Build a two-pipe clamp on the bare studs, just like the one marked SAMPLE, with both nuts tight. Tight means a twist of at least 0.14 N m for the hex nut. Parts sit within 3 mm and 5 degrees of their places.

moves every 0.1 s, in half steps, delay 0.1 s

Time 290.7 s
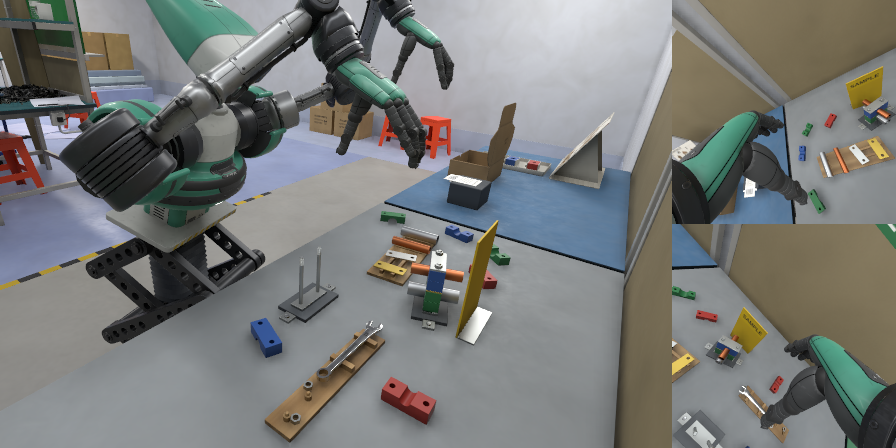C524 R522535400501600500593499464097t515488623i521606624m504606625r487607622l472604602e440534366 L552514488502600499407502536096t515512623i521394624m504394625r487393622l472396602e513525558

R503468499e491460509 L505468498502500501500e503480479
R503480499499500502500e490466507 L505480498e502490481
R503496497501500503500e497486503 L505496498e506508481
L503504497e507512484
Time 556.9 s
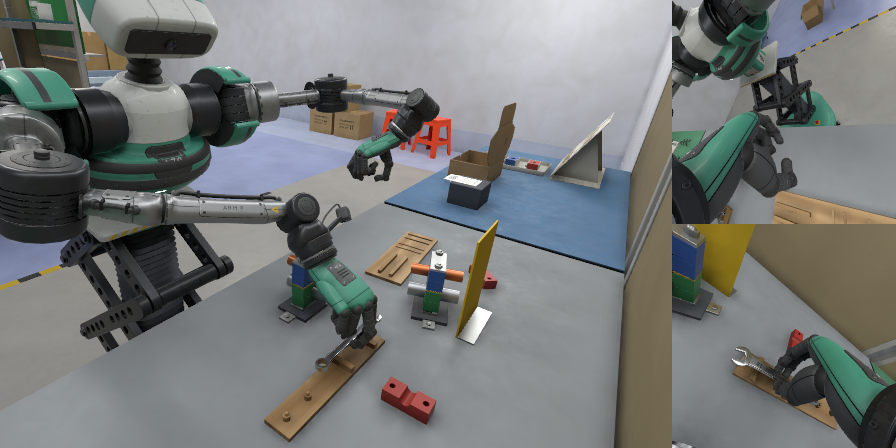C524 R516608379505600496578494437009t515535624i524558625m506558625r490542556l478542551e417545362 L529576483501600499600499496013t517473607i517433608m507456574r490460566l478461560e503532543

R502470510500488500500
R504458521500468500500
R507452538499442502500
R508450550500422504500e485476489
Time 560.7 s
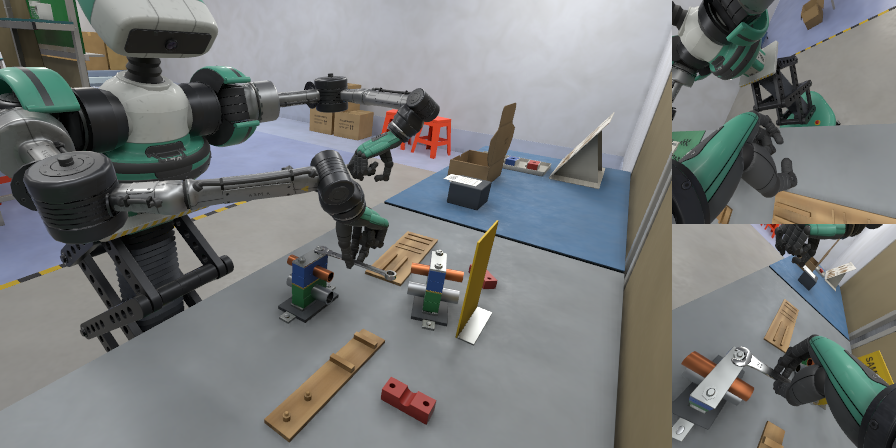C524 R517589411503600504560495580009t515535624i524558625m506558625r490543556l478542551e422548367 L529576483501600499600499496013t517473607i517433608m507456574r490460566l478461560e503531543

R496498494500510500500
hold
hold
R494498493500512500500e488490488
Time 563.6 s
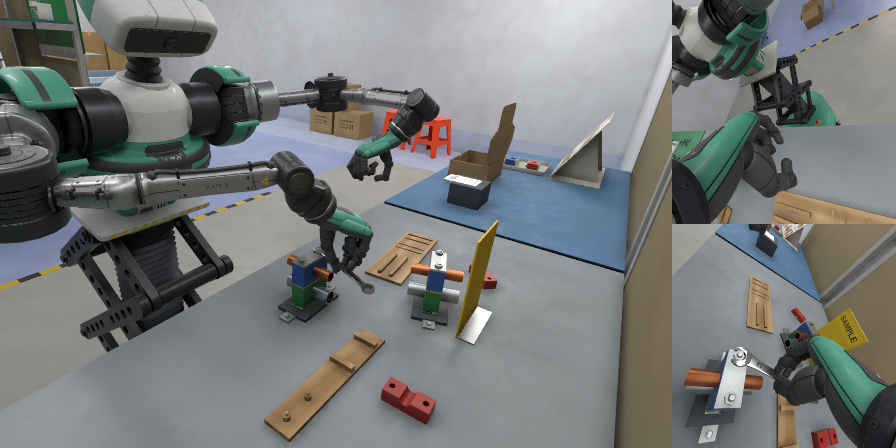C524 R512589406504600503586495551009t515535624i524558626m507559626r490543556l478542551e412543359 L529576483501600499600499496013t517473607i517433608m507456574r490460566l478461560e503531543

R509498489
R516498485
R516498485
R508498493
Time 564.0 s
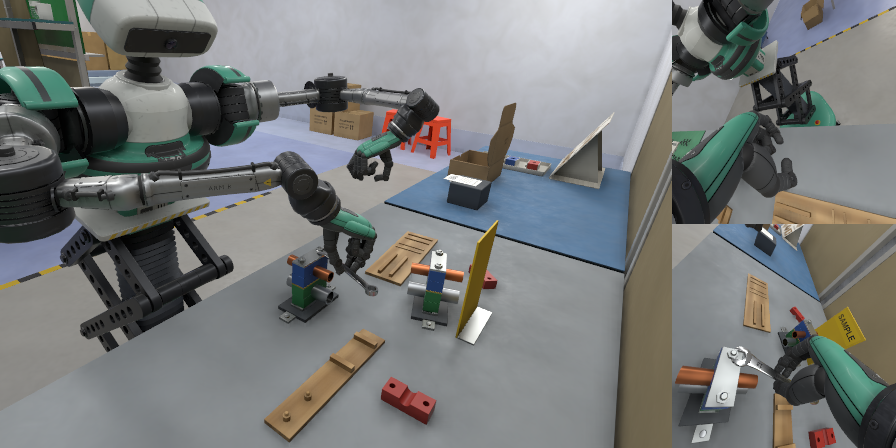C524 R514589403504600503586495551009t515535624i524558626m507559626r490543556l478542551e413544360 L529576483501600499600499496013t517473607i517433608m507456574r490460566l478461560e503531543

hold
R500498500
hold
R498496499
R493484490499502502500e492484494
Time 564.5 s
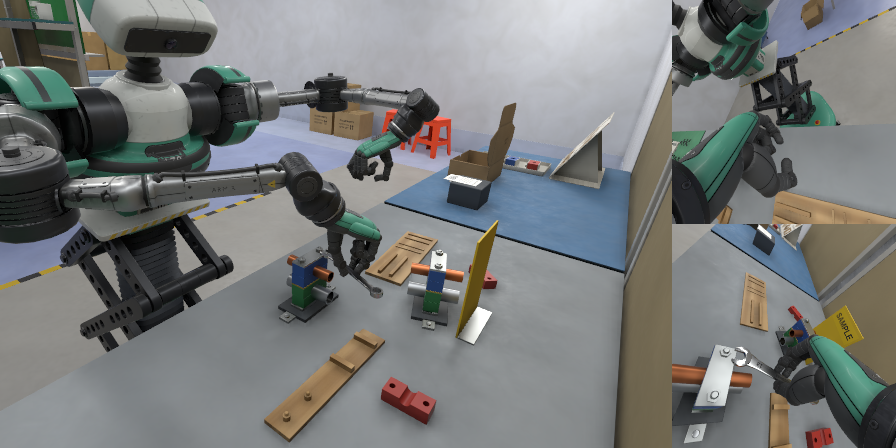C524 R515589402504600503586495551009t515535624i524558626m507559626r490543556l478542551e413544360 L529576483501600499600499496013t517473607i517433608m507456574r490460566l478461560e503531543

R483474479499506502500
R466480458499512502500
R453496444498518504500
R459510451498514504500
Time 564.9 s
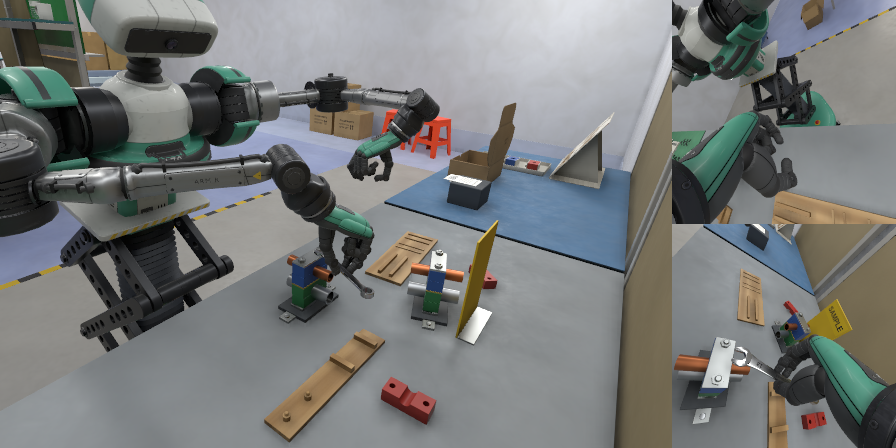C524 R509586394503600502590497543009t515535624i524558626m507559626r490543556l478542551e406541356 L529576483501600499600499496013t517473607i517433608m507456574r490460566l478461560e503531543

R475520469498508504500
R489516486499504502500
hold
Ri498490496
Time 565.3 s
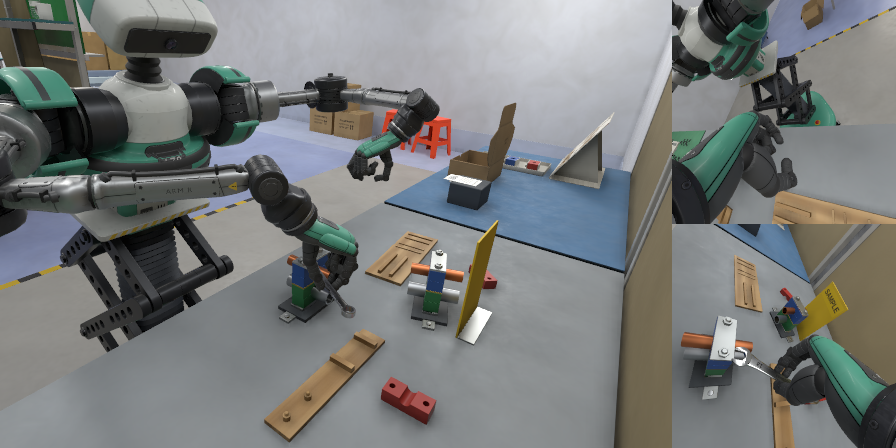C524 R505589390502600501592498540009t515535624i524558626m507559626r490543556l478542551e402542354 L529576483501600499600499496013t517473607i517433608m507456574r490460566l478461560e503531543

hold
hold
R496500505
R491502509502500501500
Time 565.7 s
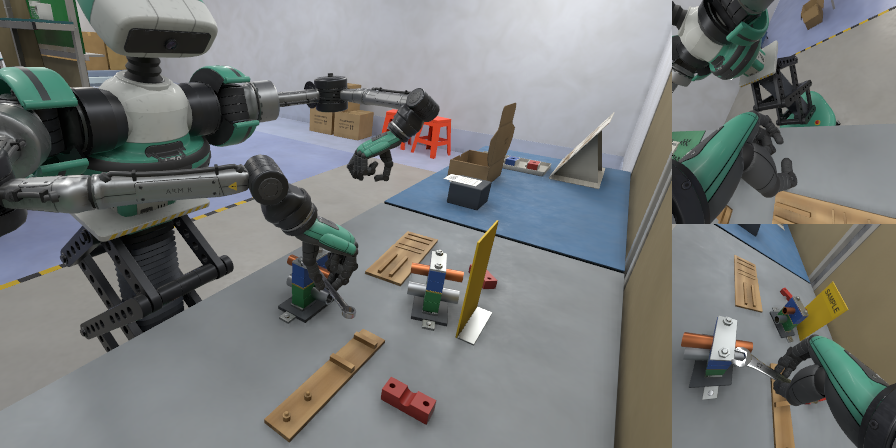C524 R505589390502600501592498540009t515535624i524558625m507559626r490543556l478542551e402542354 L529576483501600499600499496013t517473607i517433608m507456574r490460566l478461560e503531543

R491502509
R492500507
R493500506
R495500506
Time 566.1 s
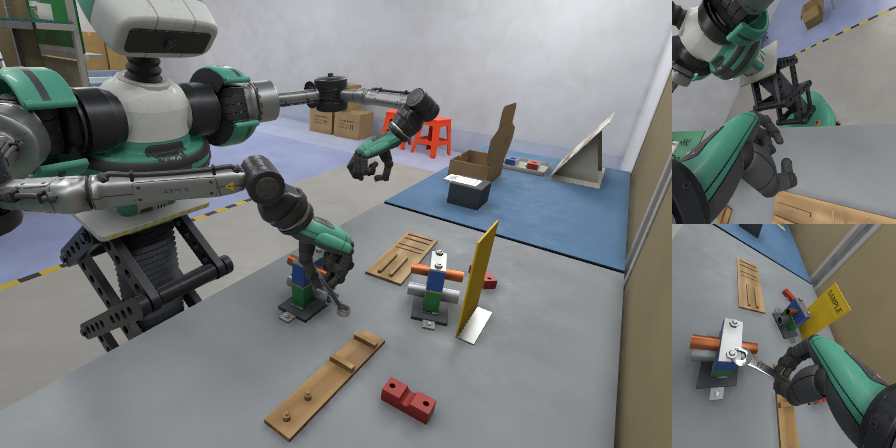C524 R503589392501600502592498540009t515535624i524558625m507559625r490543556l478542551e401542353 L529576483501600499600499496013t517473607i517433608m507456574r490460566l478461560e503531543

hold
hold
hold
R495498506e498490499
R491498511
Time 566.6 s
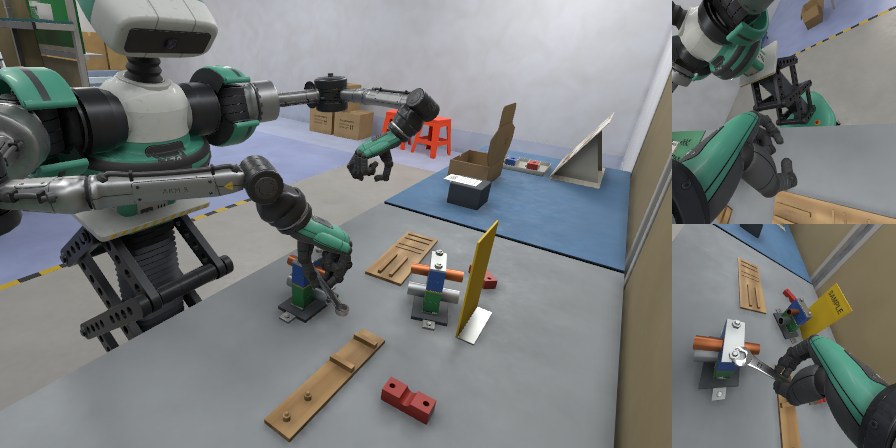C524 R503589392501600502592498540009t515535624i524558625m507559625r490543556l478542551e401541353 L529576483501600499600499496013t517473607i517433608m507456574r490460566l478461560e503531543

hold
hold
hold
R495498498500508500500
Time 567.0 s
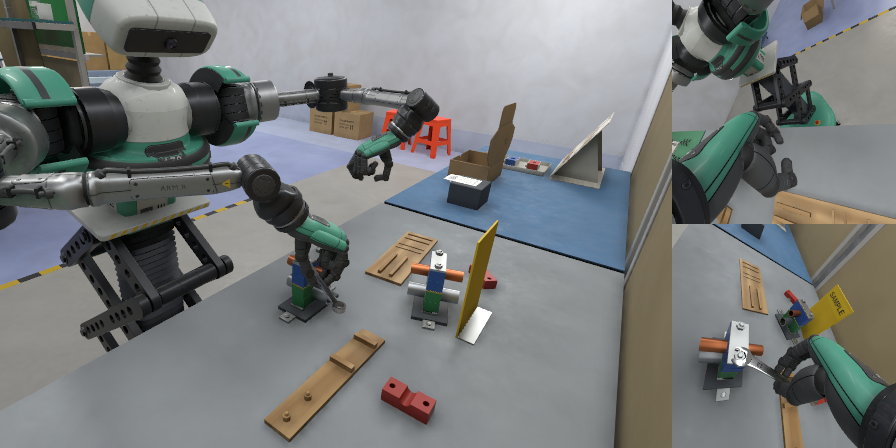C524 R502589394501600502592498540009t515535624i524558625m507559625r490543556l478542551e400541353 L529576483501600499600499496013t517473607i517433608m507456574r490460566l478461560e503531543

R488498497500516500500
R486498496500518500500
R488498497500516500500
R493500497500510500500
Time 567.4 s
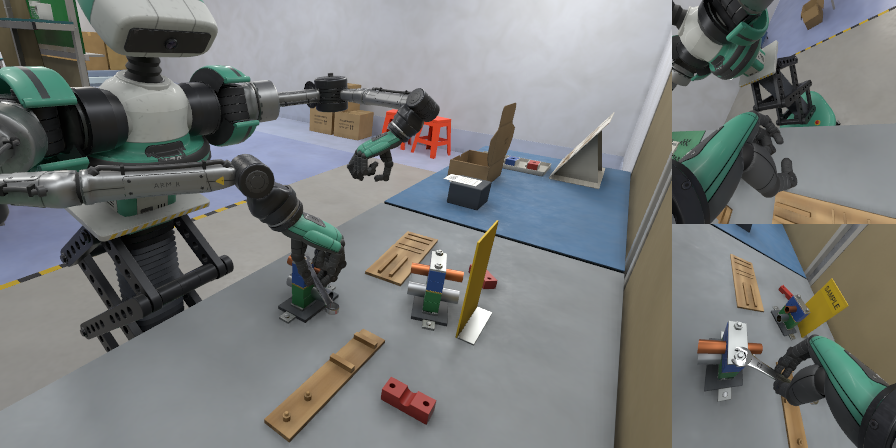C524 R500589393502600502595498531009t515535624i524558625m507559625r490543556l478542551e398540352 L529576483501600499600499496013t517473607i517433608m507456574r490460566l478461560e503531543

R496500498
hold
hold
R488500497499512502500
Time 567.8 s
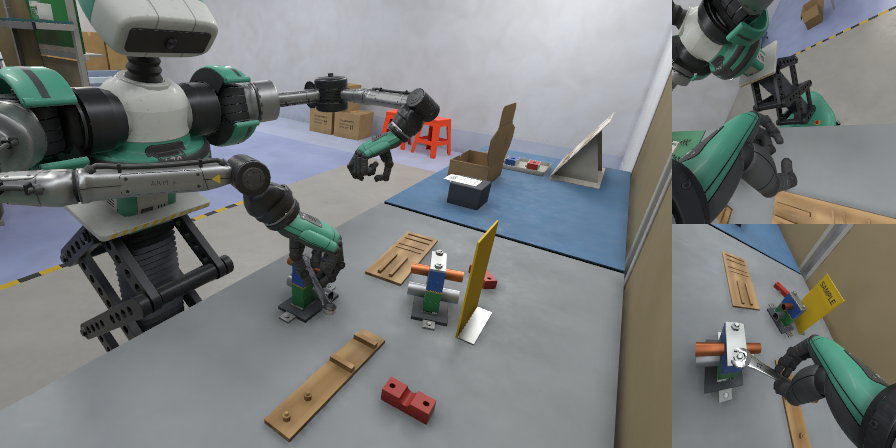C524 R500589393502600502596498527009t515535624i524558625m507559626r490543556l478542551e397540352 L529576483501600499600499496013t517473607i517433608m507456574r490460566l478461560e503531543

R483500494499522502500
R486498496500516500500
hold
hold
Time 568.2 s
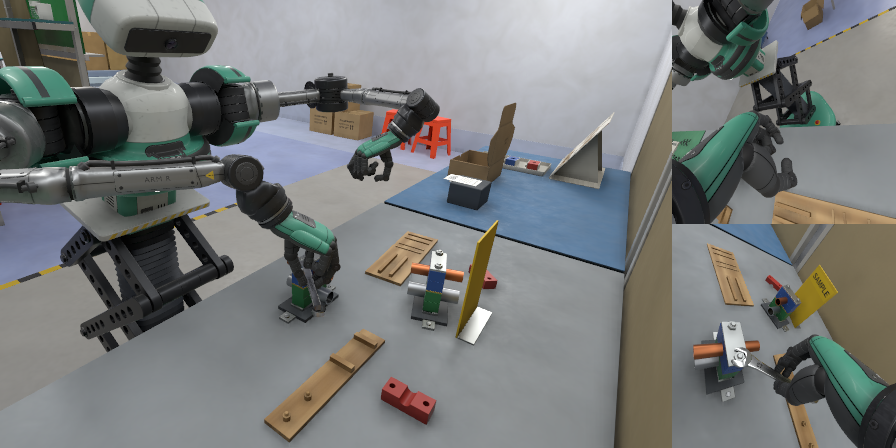C524 R498589392502600502599498517009t515535624i524558625m507559626r490543556l478542551e395539351 L529576483501600499600499496013t517473607i517433608m507456574r490460566l478461560e503531543

hold
R502498501499492502500
R507498503499484502500
R505500502500488500500
R502500501
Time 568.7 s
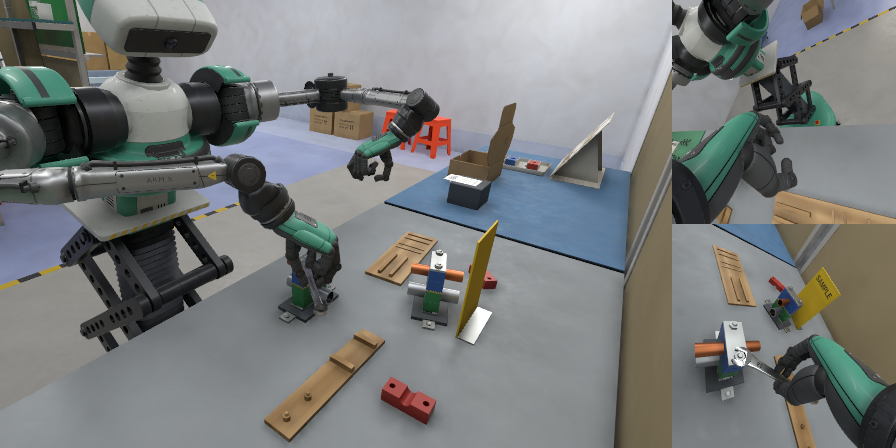C524 R498589392501600501598499522009t515535624i524558625m507559625r490543556l478542551e396540352 L529576483501600499600499496013t517473607i517433608m507456574r490460566l478461560e503531543

hold
R500498500
hold
R503498493
R507498485
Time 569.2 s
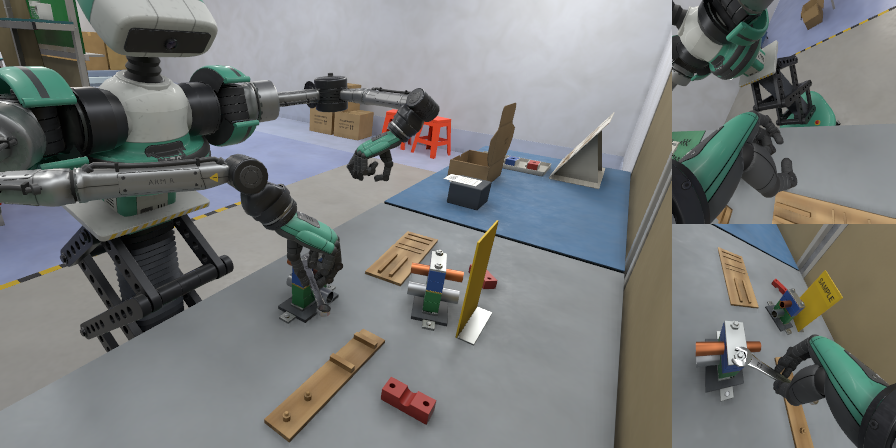C524 R499589392501600502597498524009t515535624i524558625m507559625r490543556l478542551e397540352 L529576483501600499600499496013t517473607i517433608m507456574r490460566l478461560e503531543

R510498483
R510498483
R507498490
R502498496
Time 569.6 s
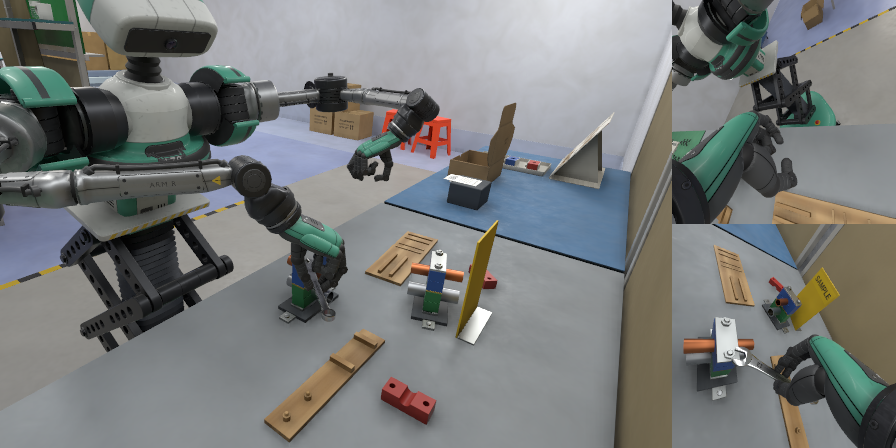C524 R501589389501600502597498524009t515535624i524558625m507559625r490543556l478542551e397540352 L529576483501600499600499496013t517473607i517433608m507456574r490460566l478461560e503531543

hold
hold
R507490494500512500500
R517486488500530500500e512480503
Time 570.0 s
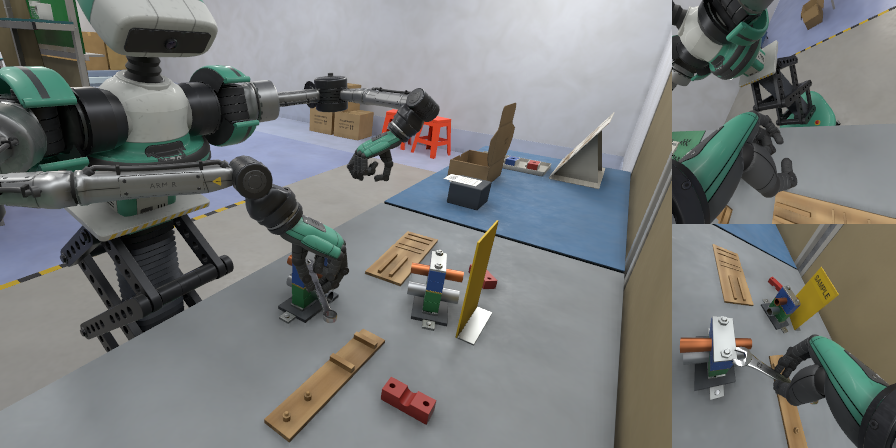C524 R502588388501600502598498520009t515535624i524558625m507559625r490543556l478542551e398540352 L529576483501600499600499496013t517473607i517433608m507456574r490460566l478461560e503531543

R530492483498552499500
R539504478498570499500
R542512475499580497500
R540520474499580497500
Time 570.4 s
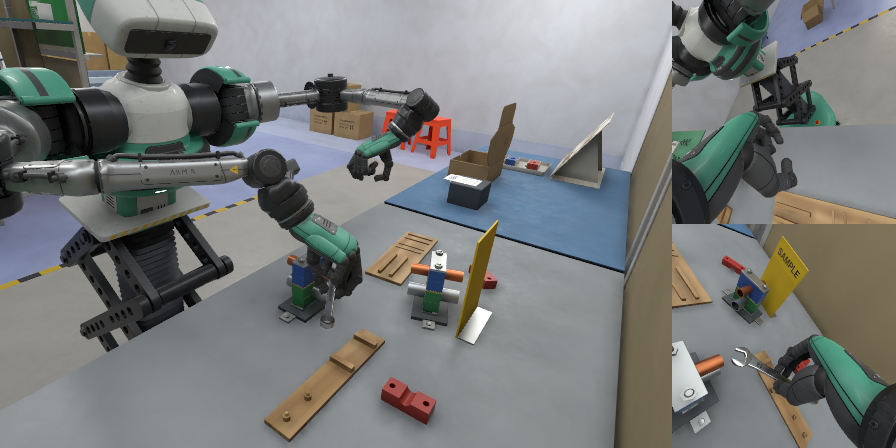C524 R508588384502600501598498481009t515535624i524558625m507559625r490543556l478542551e403537354 L529576483501600499600499496013t517473607i517433608m507456574r490460566l478461560e503532543

R533530480499572497500e558504533
R527540484498558499500
R518554489498534499500
R510568492
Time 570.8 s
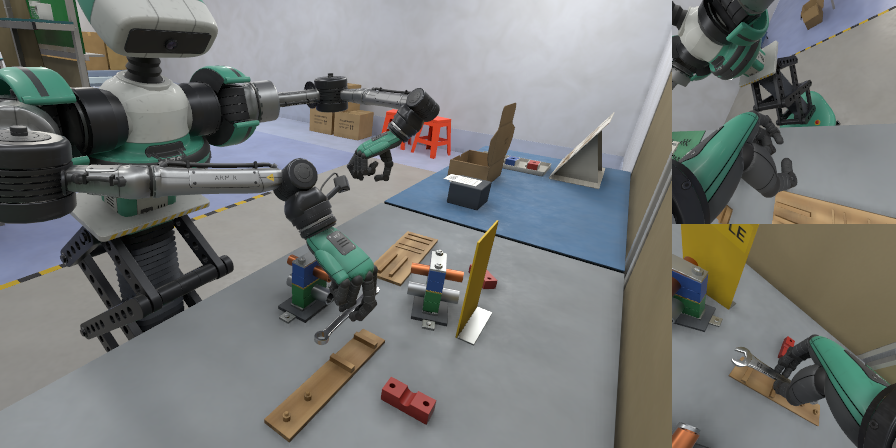C524 R515598380503600500577498436009t515535624i524558625m507559625r490543556l478542551e416540362 L529576483501600499600499496013t517473607i517433608m507456574r490460566l478461560e503531543

R504564495
R501552498
R500528500
hold
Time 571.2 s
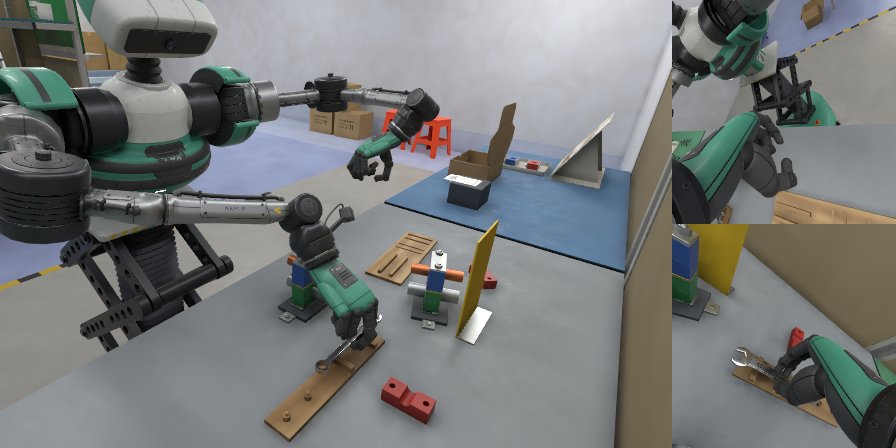C524 R516609379503600499577497436009t515535624i524558625m507559625r490543556l478542551e417546363 L529576483501600499600499496013t517473607i517433608m507456574r490460566l478461560e503531543

R499498502
hold
hold
R500504500501500503500e505494502
R500510500502500505500
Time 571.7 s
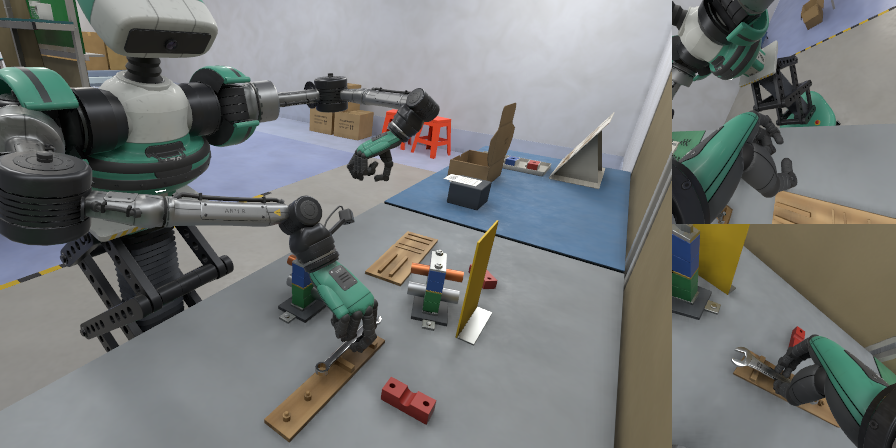C524 R516609379503600499577497436009t515535624i524558625m507559625r490543556l478542551e417546363 L529576483501600499600499496013t517473607i517433608m507456574r490460566l478461560e503532543

R502512501502502505500
R502510501502502505500
R500506500
hold
